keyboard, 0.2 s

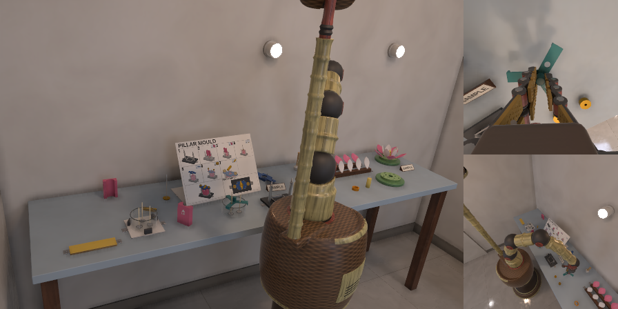R 475 860 1884, 0 100 1, 99 0 -11, 14. Base. Camera 938, 3 38 92, 100 -7 0

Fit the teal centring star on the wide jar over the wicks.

> a14 r43 s9 e1 x14
